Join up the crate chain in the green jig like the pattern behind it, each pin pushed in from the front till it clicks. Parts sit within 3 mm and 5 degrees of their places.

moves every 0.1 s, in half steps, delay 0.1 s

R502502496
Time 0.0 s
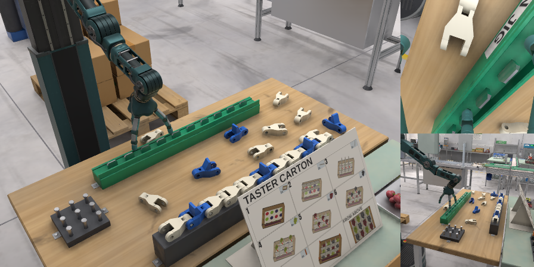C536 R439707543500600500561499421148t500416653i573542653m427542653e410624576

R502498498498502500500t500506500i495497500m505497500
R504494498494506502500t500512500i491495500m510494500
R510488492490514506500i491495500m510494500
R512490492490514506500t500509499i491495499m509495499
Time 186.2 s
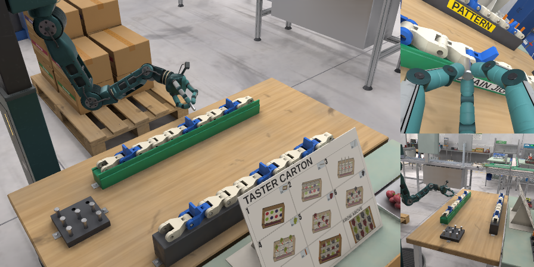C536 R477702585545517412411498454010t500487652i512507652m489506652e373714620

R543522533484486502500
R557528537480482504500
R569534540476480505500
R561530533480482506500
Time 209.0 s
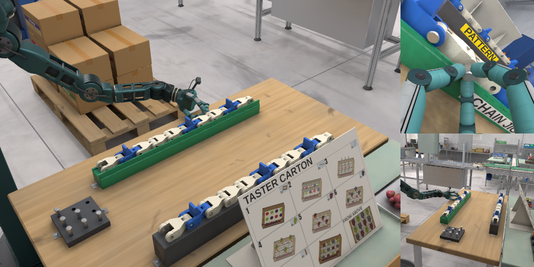C536 R489710581558498419422472444010t500488652i512507652m488507651e380692600

Rt500508496i488493494m512495494
Rt500503499i496498498m504498498
Rt500499500i501500500m499500500
Rt500499500i501501500
Rt500498500i502501500m499501500
Rt500498500i502501500m498501500
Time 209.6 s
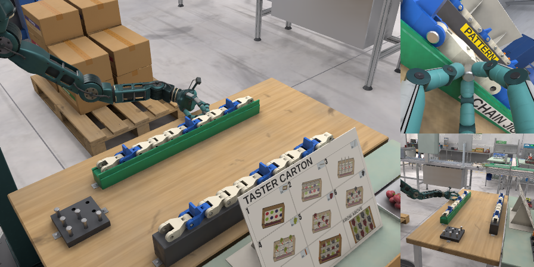C536 R489710580558498419422472444013t500486652i514508652m487508652e380692600

Rt500497500i503502500m497502500
Ri502501500
Rt500497500
Rt500497500
R498502502
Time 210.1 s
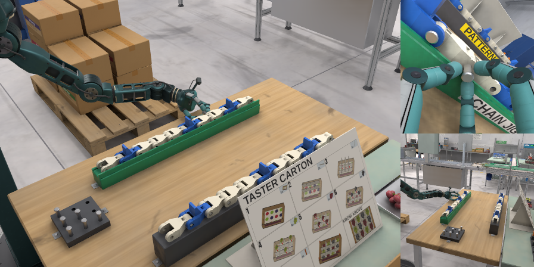C536 R489710580558498419422472444019t500483652i516509652m484509652e380692600

R494502506500500502500i501500500
R490500512498498504500
R488494516492498512500
R486492516485500522500t500502500i498499500m501499500
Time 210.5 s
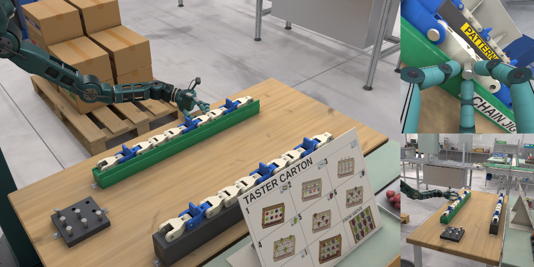C536 R488711581559498419422471444022t500481652i517510652m484509652e379693600

R488492514483498526500t500504500i497498500m503498500
R490496510485498524500
R494496506492498516500t500504500i496498500m503498500
R498498502496500508500t500504500i496498500m503498500
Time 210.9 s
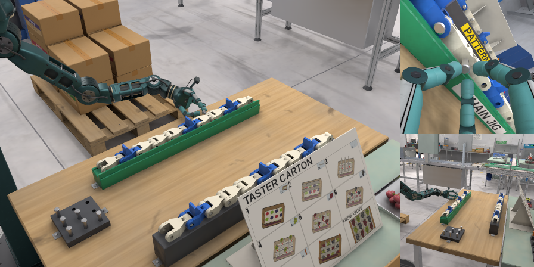C536 R486709584560499420429453447016t500484652i515508652m486508652e376695601

Rt500504500m503498500
Rt500504500i496498500m503498500
R502498498t500504500i496498500m504498500
R504498494t500504500i496498500
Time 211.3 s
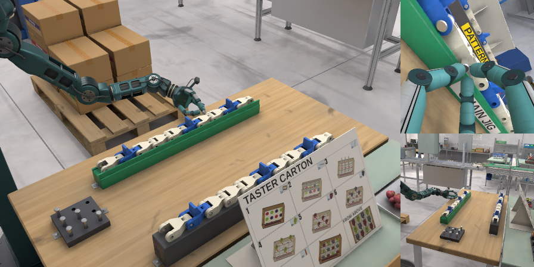C536 R486709584560500420431450448009t500488652i511506652m488507652e376695601

R508498488t500504500i496498500m504498500
R512500484t500504500i496498500m504498500
R514500480t500504500i496498500m504498500
R517500478t500502500i498499499m503499500
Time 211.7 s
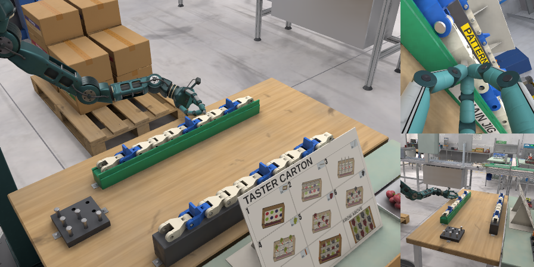C536 R487709583560500420431450448001t500492652i508505653m492505652e377694600

R519500474t500512493i484491489m515491490
R521500472t500523485i471483477m528484478
R519500472t500530478i463479465m535480466
R515498476
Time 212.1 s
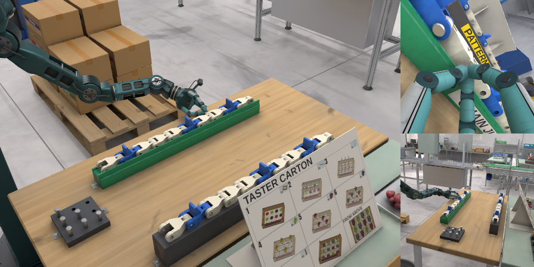C536 R489709580560500420431450448000t500494652i506504652m494504652e379693599

Ri465480466m534480468
hold
hold
R502500490
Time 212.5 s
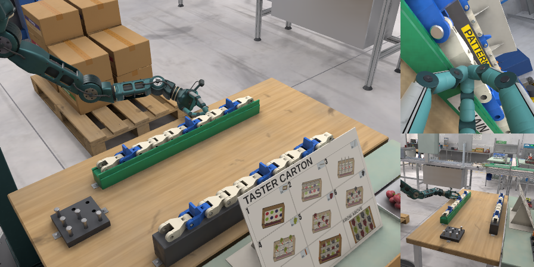C536 R490709578560500420431450448000t500495652i506503652m494503651e380692598

R498498498t500528480i466480467m533481469
R486498510t500519487i475485478m524486479
R471496523502502500500t500500496i495497493m504498494
R454490517508506500500t500486501i511506500m489506501
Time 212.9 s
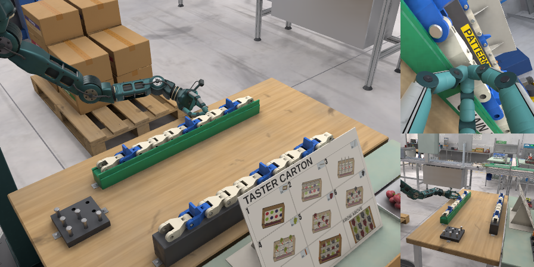C536 R489709579560500420431450448000t500494652i506503652m494503651e379693599

R442480497514510500500t500485501i513507501m487507501
R431470466524516501500
R425464438530520501500
R424462422532522501500
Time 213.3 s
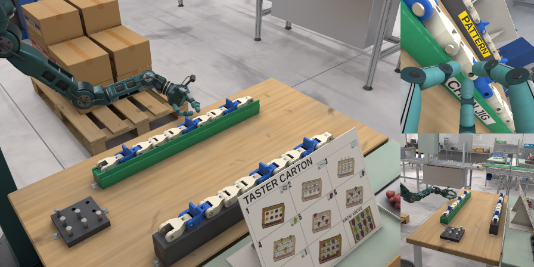C536 R478706578555509417428455448021t500480652i516509652m484509652e371700598

R426462414532522501500
R430462412532522503500
R432464410532522503500
R434466410532522503500
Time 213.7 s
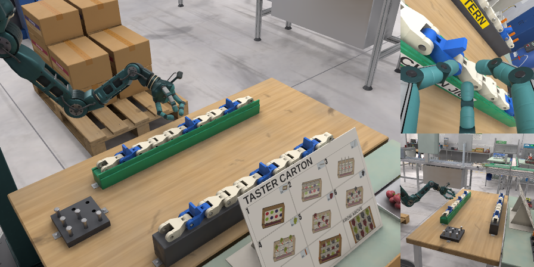C536 R462698562542530414421467449026t500479653i518511653m481511652e365705591

R436468408532520503500
R436470408532520503500
R436470406532520503500
R434474406532520503500
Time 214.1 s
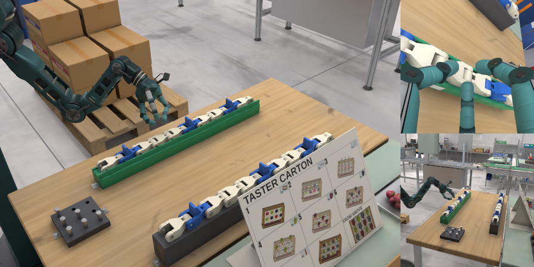C536 R450693546532547418415475453026t500479653i518511653m481511652e367704582

R434478406532520503500
R432484406532520503500
R432488404532520501500
R434496406532520501500
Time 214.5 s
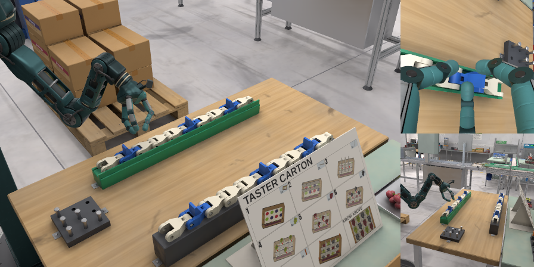C536 R434688524519568429409485461026t500479653i518511653m481511652e370700569

R434504410532520501500
R432512410532518503500
R430516408532518503500
R430518408532518501500
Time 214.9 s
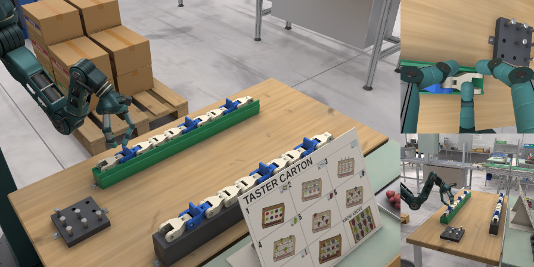C536 R419690505510583445404492471026t500479653i518511653m481511652e368696551

R428522408534518501500
R428524408534518501500
R428524410532518499500
R428524412530518499500
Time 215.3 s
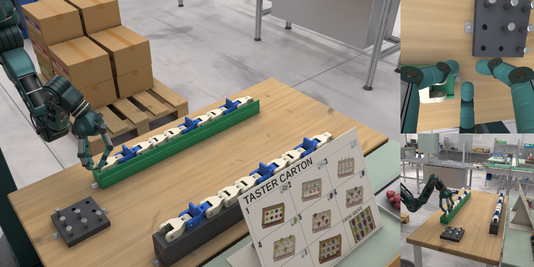C536 R406694489504593463402496481026t500479653i518511653m481511652e360691535

R428524414530518501500
R428524416530518501500
R432522422528516499500
R445518439522512499500
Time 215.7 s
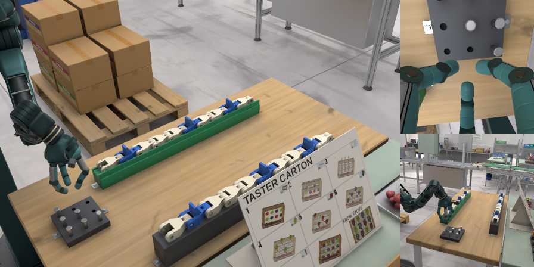C536 R389700469500599488400499495026t500479653i518511653m481511652e350684521

R465512461514508500500
R484506482506504500500
R496500496
hold
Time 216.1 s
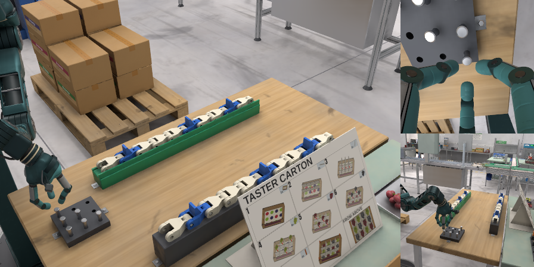C536 R381702460500600500400500502026t500479653i518511653m481511652e345678515

hold
hold
hold
hold
R500500502
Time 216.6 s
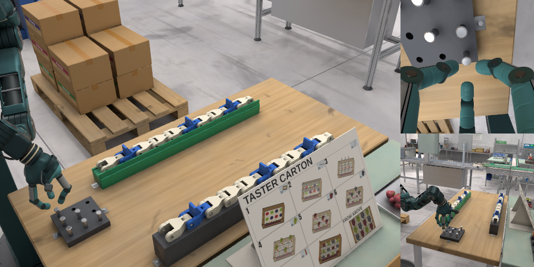C536 R381702460500600500400500502026t500479653i518511653m481511652e345678515

hold
R500500502
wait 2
R502504500
R502510498
R502520498
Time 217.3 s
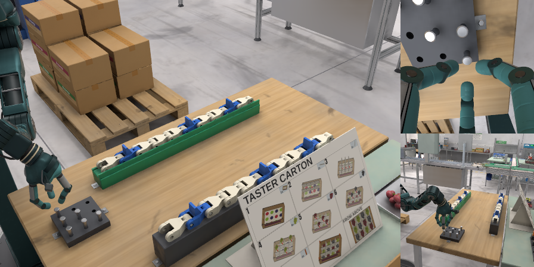C536 R381703461500600500400500502026t500479653i518511653m481511652e345678515

R502528498500500502500
R502532498
R500532500
R500524500
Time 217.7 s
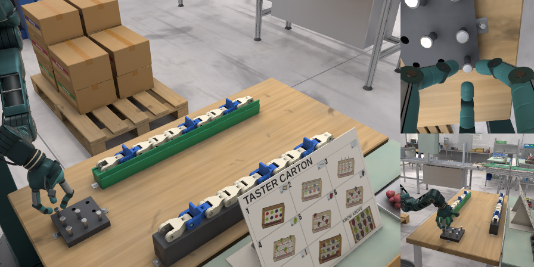C536 R382708460499600500400499502026t500479653i518511653m481511652e345680516

R500512500
R500504500
hold
hold
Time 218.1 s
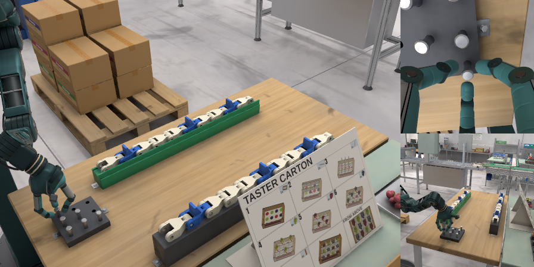C536 R382711460499600500400499502026t500479653i518511653m481511652e344681517

Rt500503500i497498500m502499500
Rt500505500i495497500m504498500
Rt500505500
Rt500505500i495497500m504498500
Rt500505500i495497500m504498500
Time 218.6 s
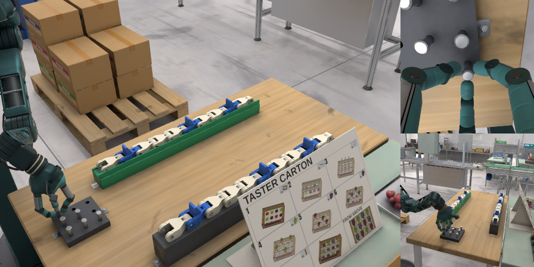C536 R382711460499600500400499502019t500483653i515509653m484509652e344681517

Rt500505500i495497500m504498500
Rt500501500i499499499m504498500
Rt500503498i495497497m503498498
Rt500508496i488493493m509495495
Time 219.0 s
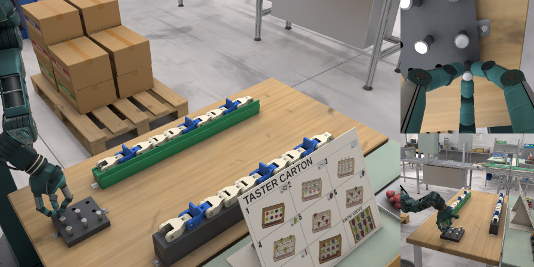C536 R382711460499600500400499502013t500486653i512507654m487508653e344681517

Rt500513493i484490490m513492491
Rt500510495i487492493m510494494
hold
hold
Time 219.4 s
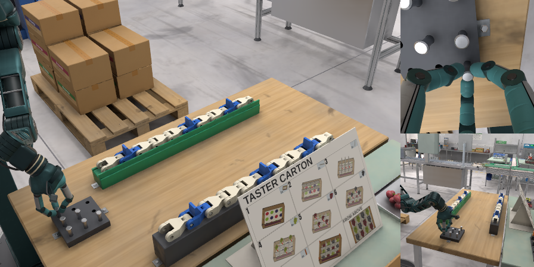C536 R382711460499600500400499502010t500487652i512507653m488507652e344681517

R500494500
R500486500
R500472500
R502462504
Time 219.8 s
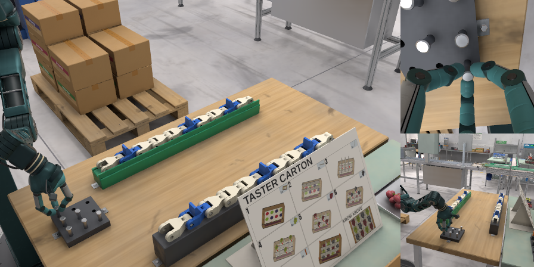C536 R382710460499600500400499502010t500487652i512507653m488507652e345681517

R514454518494498498500
R529454535486494498500
R551460559476490495500
R562468576470490495500
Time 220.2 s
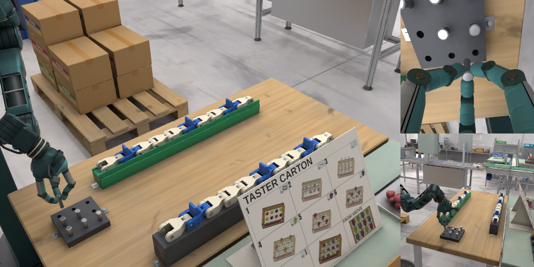C536 R384702463501600495400501500010t500487652i512507653m488507652e347681517

R558478571474490495500i486491492m510494495
R547482557478492495500t500511495i484490490m512493493
R539486547482494496500t500509496i486491492m511494495
R541486549482494496500i487492493m510495495
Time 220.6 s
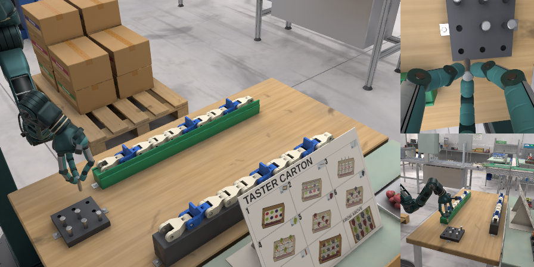C536 R397696478506597475400504492010t500487652i512507653m488507652e353689528

R552482565476490495500m510495495
R566478584468488493500
R572478594464488493500
R570478594464488493500
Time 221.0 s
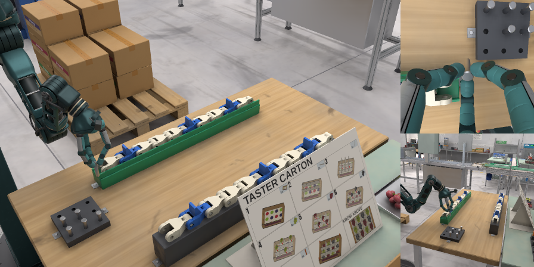C536 R407692489511591460401505485010t500487652i512507653m488507652e359695539

R568482594464486491500
R566486594466486491500
R564494598466486493500
R562500599466486493500
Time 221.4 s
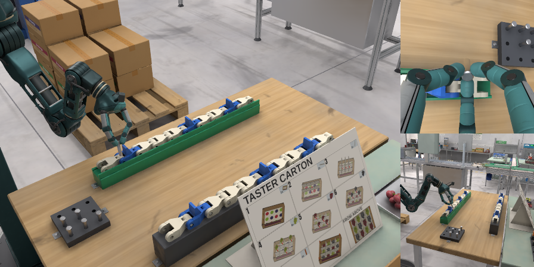C536 R424688511522575438404506474010t500487652i512507653m488507652e364701557

R558508601466486491500
R554512601466486491500
R552520603466486493500
R548524599466488493500
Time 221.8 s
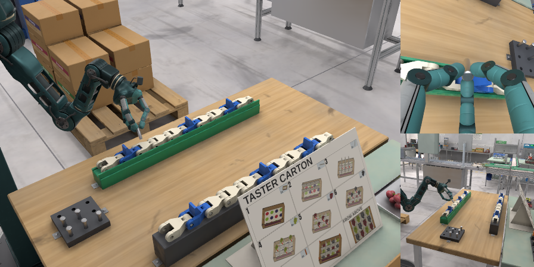C536 R436689532532556424407503463010t500487652i512507653m488507652e361707574

R540522583472490493500
R530518565480490496500
R527516555484490496500
R527518555482492496500
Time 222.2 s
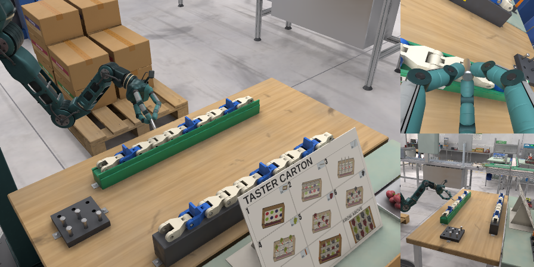C536 R444693548540540417410499456010t500487652i512507653m488507652e355711584

R536526569476490495500
R546536585470486495500
R556544587468484493500
R562546581470482493500i486491492m511495494
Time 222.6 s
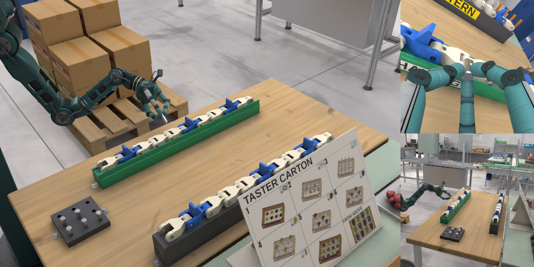C536 R452698563547523415414493450010t500487652i512507653m488507652e352712589

R568550568470482495500t500511495i485490490m513494493
R571550554472482497500t500512494i483489489m514493492
R557540535480486498500i482489488m515493491
R540526519488490498500m515493491
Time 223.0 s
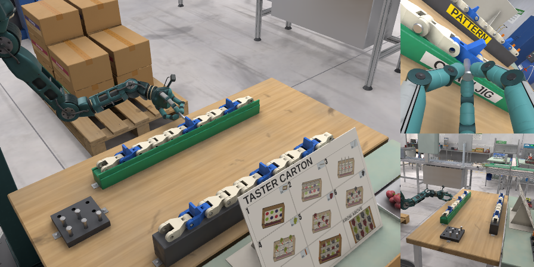C536 R467708577558504419420484442010t500487652i511507653m488507652e356710594

R520514506494494500500i483489489m515493492
Rt500508496i488492492m510496495
Ri488491492m510496495
Ri487491492m510496495
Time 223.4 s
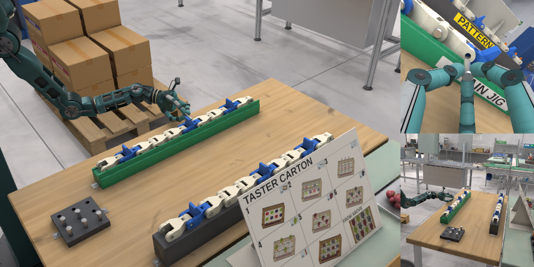C536 R471710578561500420422482440010t500487652i512507653m488507652e359708594

Ri487491492m510496495
Ri487491493m510496495
R500498498i487491493m510496495
Ri487491493m510496495
Ri487491492m510496495
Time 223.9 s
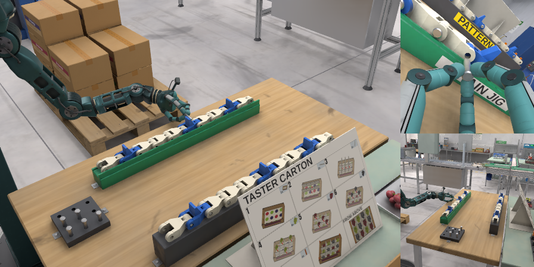C536 R471710578561500420422482440010t500487652i512507653m488507652e359708594

Ri487491492m510496495
Ri487491492m510496495
Ri487491492m510496495
R500500498i487491492m510496495
R502500496498502498500i487491492m510496495
R504502492494502496500t501509496i487491492m510496495
R508502490492502494500t501509496i487491492m510496495
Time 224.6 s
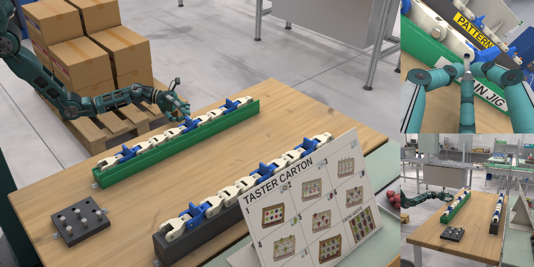C536 R471710577560500420421483441010t500487652i512507653m488507652e359708594

R510502488494500496500t501509496i487491492m510496495
R510500486496500498500t501509496i487491492m510496495
R510500486t501509496i487491492m510496495
R510500486t501509496i487491492m510496495
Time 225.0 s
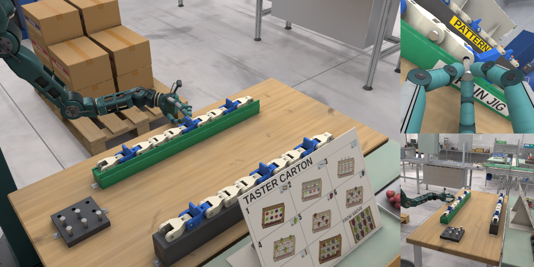C536 R472710575560495420421482442010t500487652i512507653m488507652e360707594

R512500484i487491491m510496495
R512500482i487491491m510496495
R512500484i487491491m510496495
R508500488i487491492m510496495
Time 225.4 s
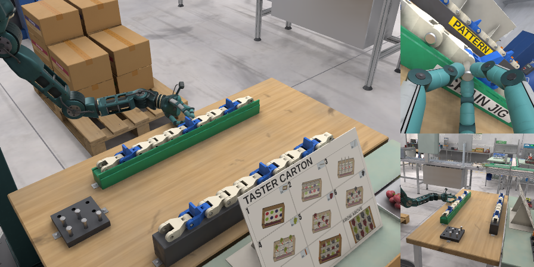C536 R475710572560494420420482442010t500487653i511507653m488507652e362706593

R504498492i487491492m510496495
Rt501510495i486490491m512495494
Rt501511494i485489490m513494493
Rt501513493i483488489m515493492
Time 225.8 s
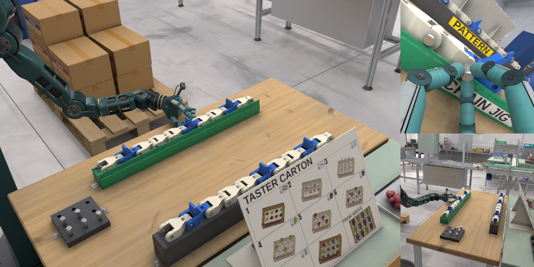C536 R476710570560494420421482442010t500487652i511507652m488507652e363706592

Ri483488489m515493492
R502500498t500506497i491494495m508496496
Rt500499500i499500500m500500501
Rt500499500i501500500m499501500
Rt500498500i501501500m498501500
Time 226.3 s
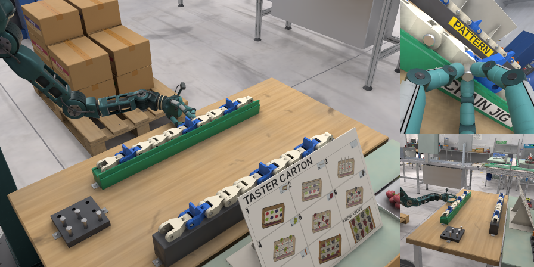C536 R476711570560494420420482442012t500486652i512507653m487507652e364706592

Rt500498500i502501499m498501499
Rt500497500m498501500
Rt500496500i503502500m497502500
Ri503502500
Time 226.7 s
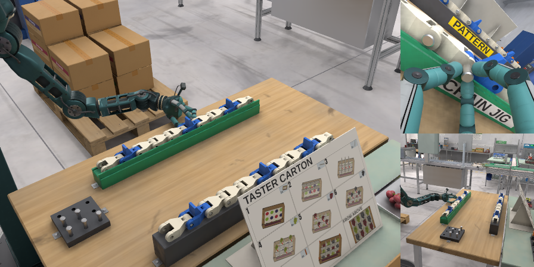C536 R476710570559494420420482442017t500483652i514508652m485509652e364706592

hold
hold
R496500504m500500501
R492500508498500500500
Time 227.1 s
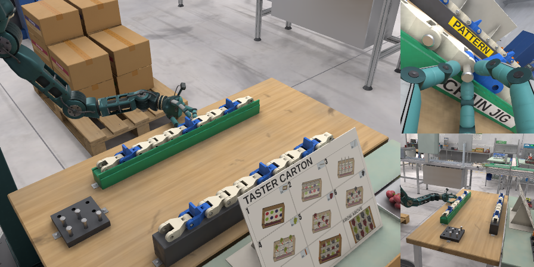C536 R476710570560494420420482442022t500481652i517510652m483510652e364706592

R490498512496500508500
R490496514490502518500
R490494514485502528500t500505500i496498500m505497500
R490496510483500534500
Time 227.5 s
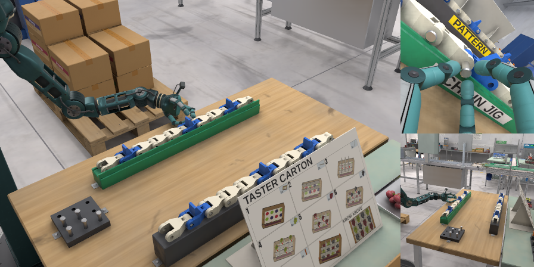C536 R474710573559495420422473444022t500481652i517510652m483510653e362706593

R494496508483500532500t500505500i496498500m505497500
R496496508485500526500t500505500i496498500m505497500
R498496506492500516500t500505500i496498500m505497500
Rt500505500i496498500m505497499
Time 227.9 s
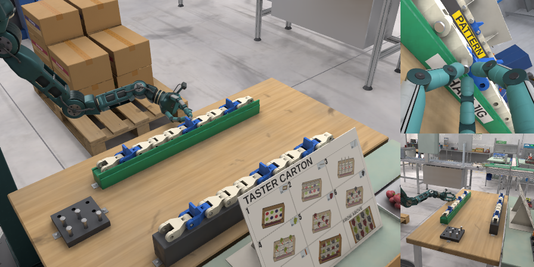C536 R473709574560499420430452448010t500487652i512507652m489506653e362706594

R500498498500500502500t500505500i496497500m506497499
R502500496t500505500i496497500m505497500
R506500490t500505500i496497500m504498500
R510500486i495497499
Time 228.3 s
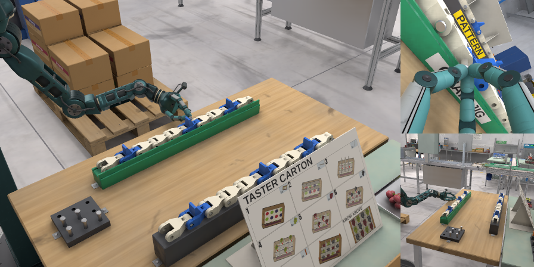C536 R473709574560500420431450448001t500492653i508505653m493504654e362706594

R512498482t500506497i494497497m507496496
R517498478t500506497
R519500474t500510495i489494494m512493493
R521500472t500522487i475486481m526485480
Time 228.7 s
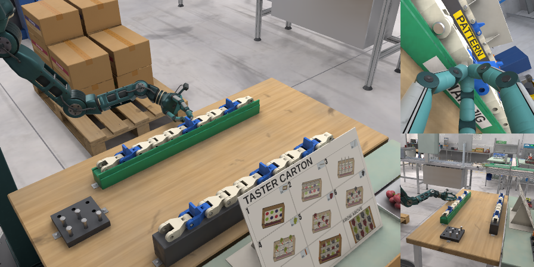C536 R475709572560500420431450448000t500493653i507504653m494504653e364705593

R519500472t500531478i465480467m536479466
R515498476t500531477i465480466m537479464
R510498482
R508498484
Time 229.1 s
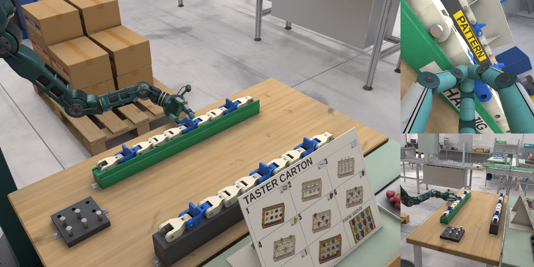C536 R477709569561500420431450448000t500494653i506503652m495503653e366704592

hold
hold
R504498490
R500498496t500530478i466480467m536479465
R490500508t500520485i475486478m526485477
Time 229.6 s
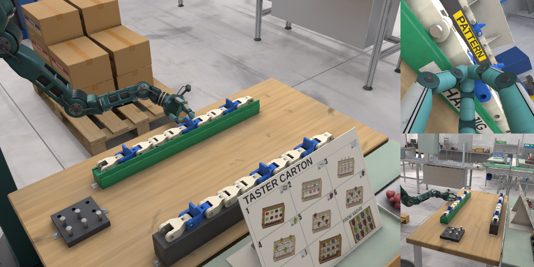C536 R477709569560500420431450448000t500494653i506503652m495503653e366704592

R475496521500502500500t500501495i495497493m505497493
R460486519508504500500t500486499i511506500m489506499
R448474501516508502500t500485501i513507501m487507501
R443462471524512505500m488507502
